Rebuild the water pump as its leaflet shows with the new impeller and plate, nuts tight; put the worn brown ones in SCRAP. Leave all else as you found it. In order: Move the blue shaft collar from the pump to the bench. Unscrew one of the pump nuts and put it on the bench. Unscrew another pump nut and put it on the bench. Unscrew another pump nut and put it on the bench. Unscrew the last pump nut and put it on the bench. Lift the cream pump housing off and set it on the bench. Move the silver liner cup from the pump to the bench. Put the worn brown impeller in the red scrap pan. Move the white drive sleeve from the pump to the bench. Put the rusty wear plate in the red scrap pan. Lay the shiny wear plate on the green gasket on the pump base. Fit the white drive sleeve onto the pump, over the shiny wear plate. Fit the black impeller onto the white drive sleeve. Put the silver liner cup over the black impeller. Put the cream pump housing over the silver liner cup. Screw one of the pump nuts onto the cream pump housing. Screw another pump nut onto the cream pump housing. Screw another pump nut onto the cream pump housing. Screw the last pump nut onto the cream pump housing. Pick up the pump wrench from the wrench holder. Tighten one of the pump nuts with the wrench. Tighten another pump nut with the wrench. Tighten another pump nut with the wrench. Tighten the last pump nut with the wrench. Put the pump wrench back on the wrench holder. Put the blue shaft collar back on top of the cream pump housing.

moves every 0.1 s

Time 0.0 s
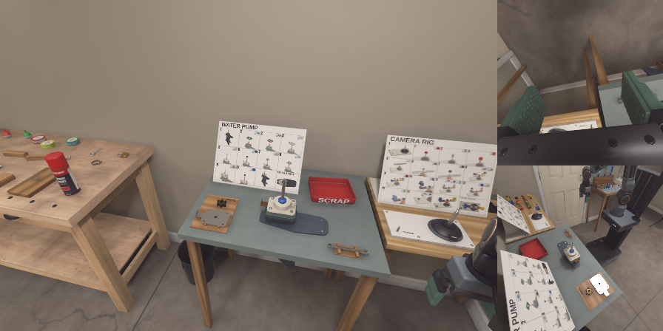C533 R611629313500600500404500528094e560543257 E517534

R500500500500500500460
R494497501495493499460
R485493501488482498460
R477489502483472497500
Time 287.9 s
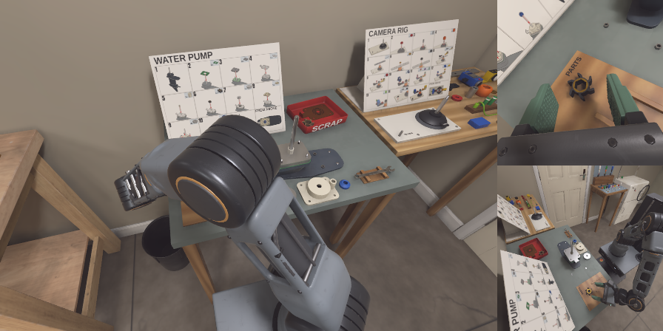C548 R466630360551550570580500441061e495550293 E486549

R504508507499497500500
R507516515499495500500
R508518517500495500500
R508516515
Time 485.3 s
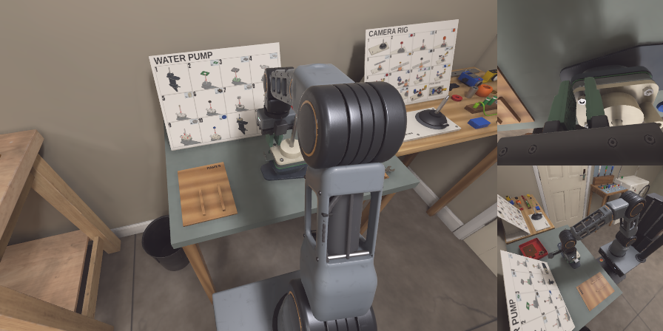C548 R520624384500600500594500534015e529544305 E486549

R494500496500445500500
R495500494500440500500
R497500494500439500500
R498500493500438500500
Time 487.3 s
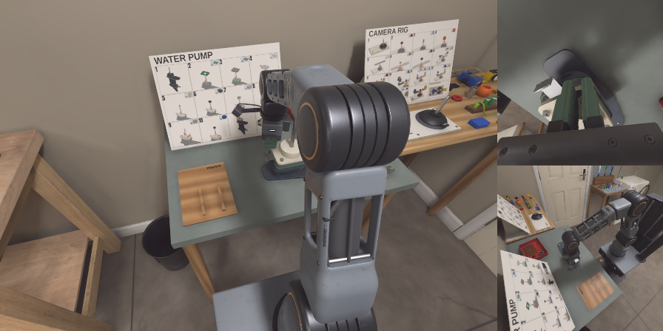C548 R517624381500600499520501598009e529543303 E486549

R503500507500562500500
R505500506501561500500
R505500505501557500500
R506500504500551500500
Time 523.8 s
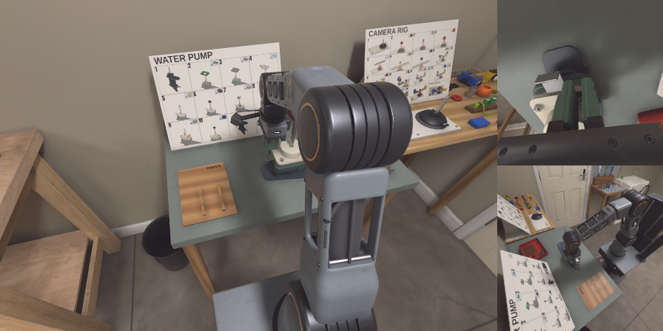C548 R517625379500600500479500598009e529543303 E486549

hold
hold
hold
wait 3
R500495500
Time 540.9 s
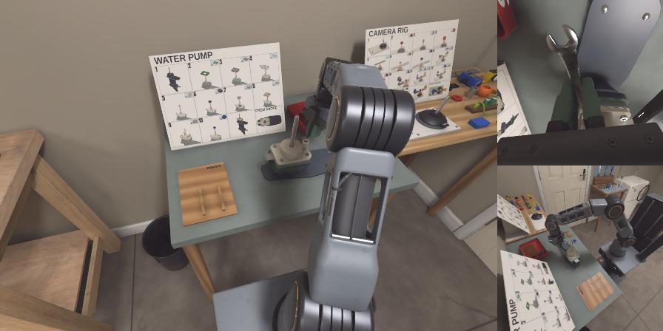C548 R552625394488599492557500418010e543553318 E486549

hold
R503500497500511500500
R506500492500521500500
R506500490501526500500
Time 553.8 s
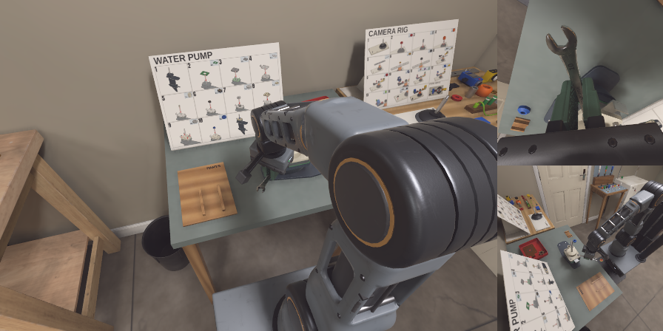C548 R516625354510599511419501558010e531536277 E486549

R487500513501535502500
R488500514501535502500
R490500515501535501500
R492500516500534501500
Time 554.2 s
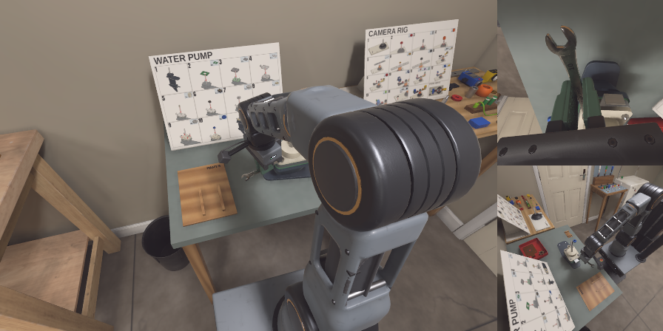C548 R512625359513599506453501588010e529537285 E486549

R494500511501523501500
R497500506501511501500
hold
hold
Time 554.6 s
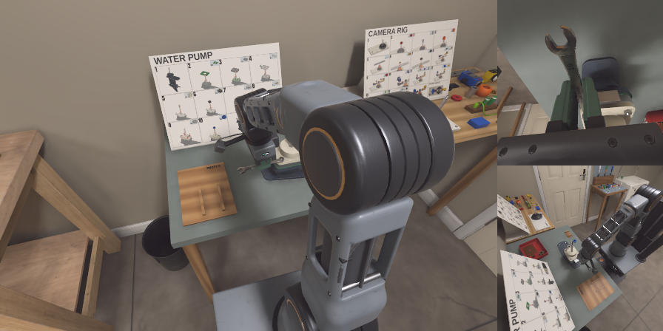C548 R511625361514599504469501595010e527538288 E486549

R500500499501496501500
R501499495501489501500
R501496495500489501500
R501493496499492501500
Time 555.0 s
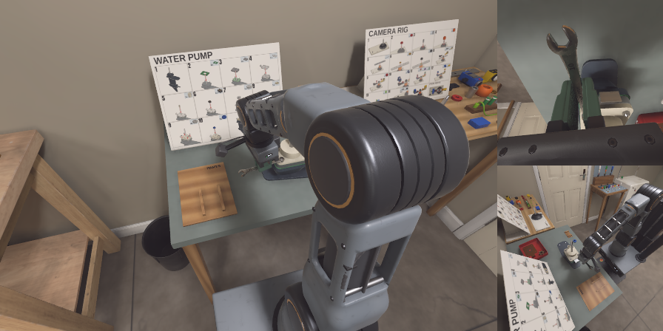C548 R512625360513599506459499591010e528537285 E486549

R505493492497480503500
R511494485496463505500
R517495483494454506500
R519495485493452506500
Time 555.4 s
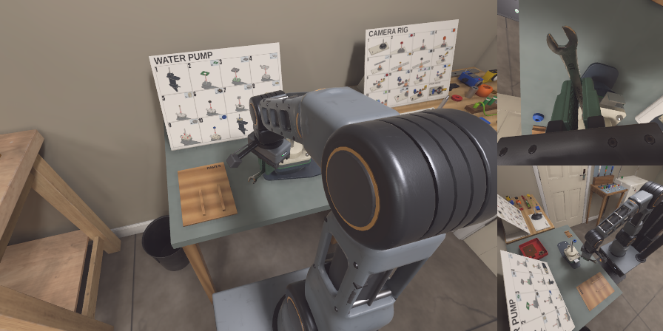C548 R516622355504600505424500565010e531536279 E486549

R521495490492452504500
R521495493492455503500
R514498497495471501500
R505501500498488500500
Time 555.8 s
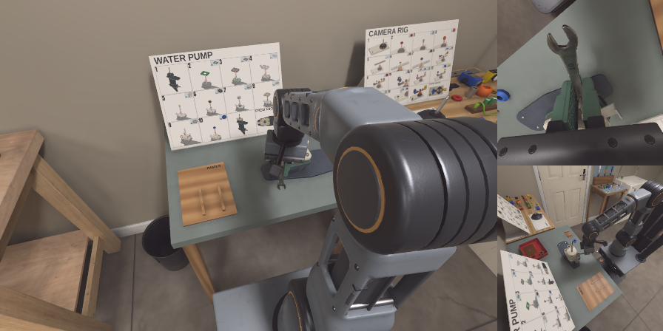C548 R523620351499600495401499512010e533536278 E486549

R501503501
R500504501
R500503499
R499501498
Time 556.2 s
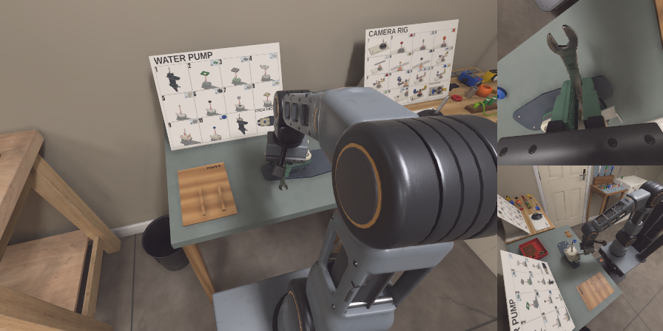C548 R524622352499600495400500509010e533536279 E486549

R500501498
R500502497502500500500
R500504497507500499500
R499507497510500499500
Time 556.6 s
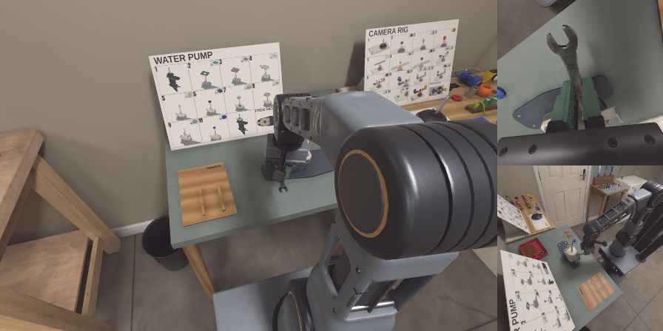C548 R524623351500600501400500509010e533536276 E486549

R499507498511500499500
R500506499509500499500
R500503500505500500500
hold
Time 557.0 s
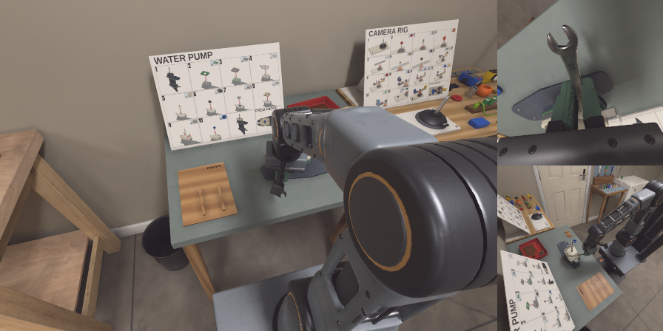C548 R523625351501599514400500509010e534535271 E486549

hold
R494500501500511500500
R489500502500522500500
R486500503500527500500
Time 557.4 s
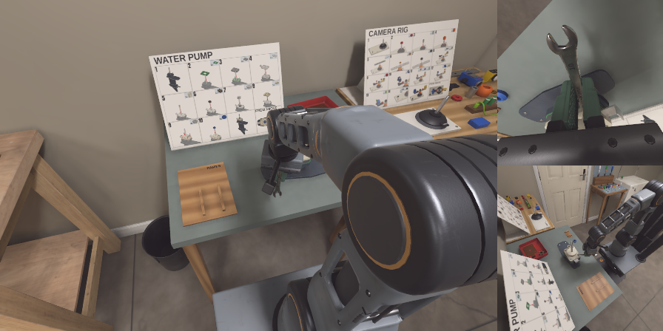C548 R522625352504599514403501523010e533535272 E486549

R485500505500530501500
R484500507500532501500
R485500508500532502500
R486500510500532502500
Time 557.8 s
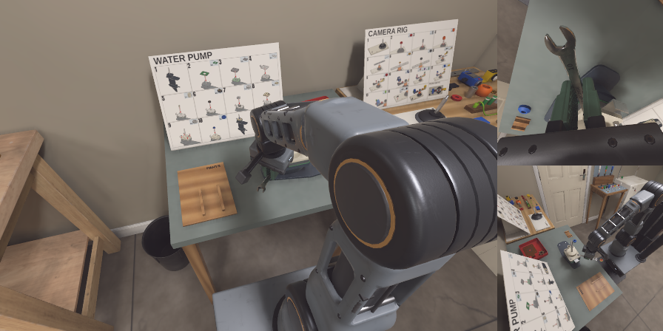C548 R517625354510599511418501558011e531536277 E486549

R487501511500530502500
R490501508500521502500
hold
hold
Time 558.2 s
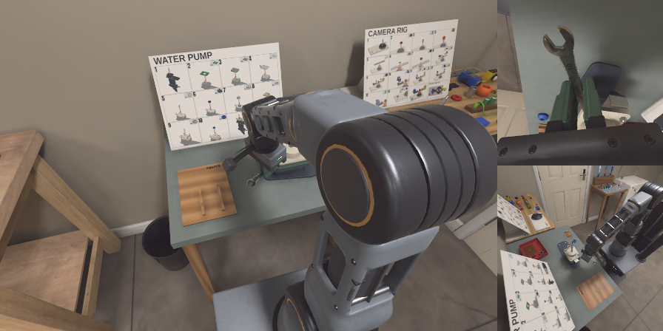C548 R514625356512599508435501576011e530536281 E486549

R496500503
R497500502501503501500
R500500499501495501500
R503500496501488501500
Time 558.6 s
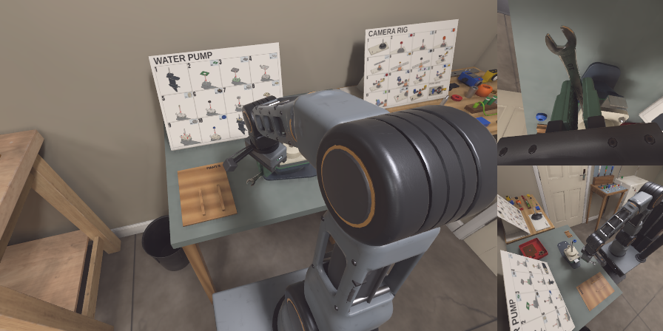C548 R514625356511599509432501574010e530536280 E486549

R503500496500489501500
hold
hold
R499500500500499500500
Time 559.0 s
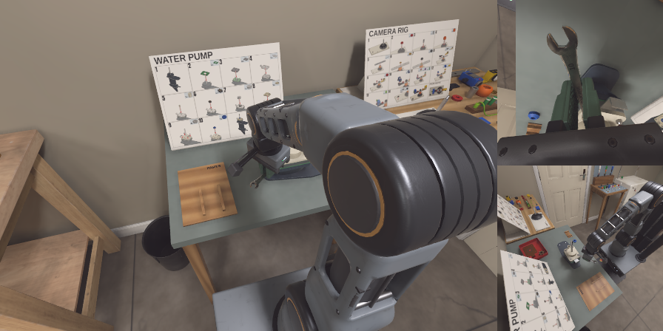C548 R515625355509599510426500567010e531536278 E486549

hold
R499495500
R499489500
R497485499500501501500
R495485501499504501500
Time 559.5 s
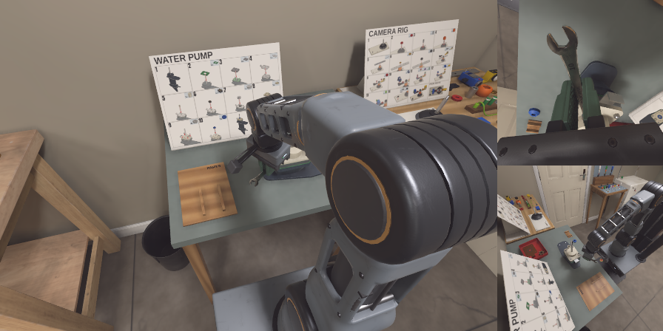C548 R515621355509599510426500567010e532536277 E486549

R492487510498510502500
R490490521497517504500
R488492534495525507500
R486493542494530508500
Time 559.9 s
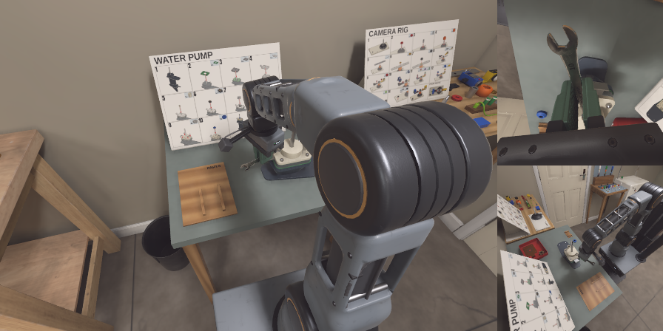C548 R511616363505600504443499583010e529537285 E486549

R487497540496527508500
R491502531498522507500
R497508519499514505500
R501513510499508502500
